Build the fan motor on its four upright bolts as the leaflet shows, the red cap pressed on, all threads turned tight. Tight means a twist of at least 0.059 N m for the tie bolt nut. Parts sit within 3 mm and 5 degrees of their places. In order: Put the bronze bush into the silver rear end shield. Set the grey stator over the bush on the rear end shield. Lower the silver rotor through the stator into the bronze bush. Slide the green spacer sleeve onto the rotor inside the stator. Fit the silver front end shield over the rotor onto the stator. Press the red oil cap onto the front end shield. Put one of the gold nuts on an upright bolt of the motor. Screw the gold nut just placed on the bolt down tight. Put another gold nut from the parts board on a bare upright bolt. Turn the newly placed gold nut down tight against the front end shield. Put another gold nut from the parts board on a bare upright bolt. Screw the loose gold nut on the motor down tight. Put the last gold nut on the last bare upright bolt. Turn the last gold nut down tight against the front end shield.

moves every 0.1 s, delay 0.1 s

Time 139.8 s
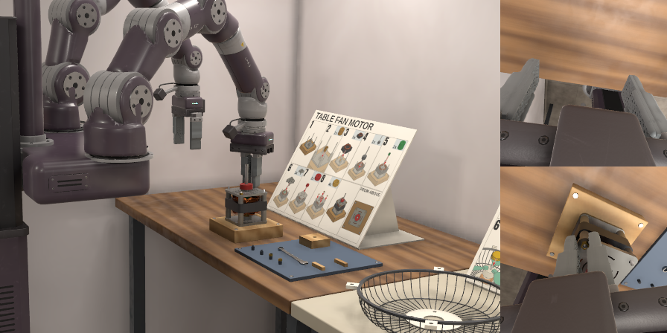C511 R500604714499600500594501467013e472500670 L458588764500600500549500413094e422482729

R500499498500439499500
R500499499500440499500
R499499499500441500500
R499499499500441500500
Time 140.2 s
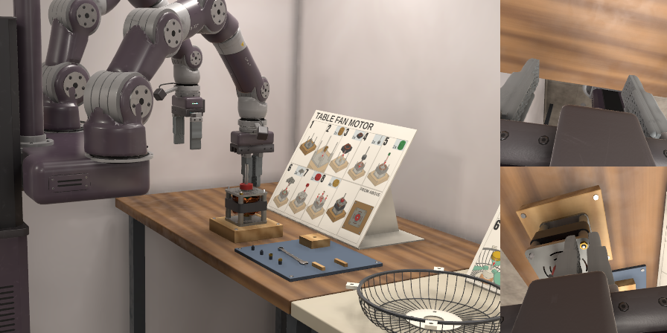C511 R500604714500600499585501553013e472500670 L458588764500600500549500413094e422482729

R500499499500440500500
R500499499500440500500
R500499499500440500500
R500499498500448499487
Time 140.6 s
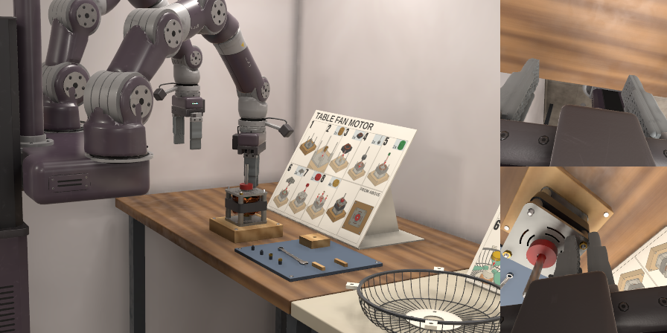C511 R500604714499600499511501599013e472501670 L458588764500600500549500413094e422482729

R499499498500489499500
R499499499501532500500
R499499499501553500500
R499499499500558500500
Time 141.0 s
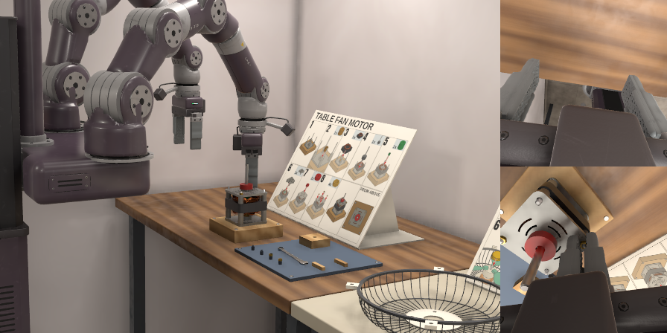C511 R500604714500600500512500599008e472500670 L458588764500600500549500413094e422482729

R499499499500557501500
R499499499501557501500
R499499500501557500500
R499499500500556500500
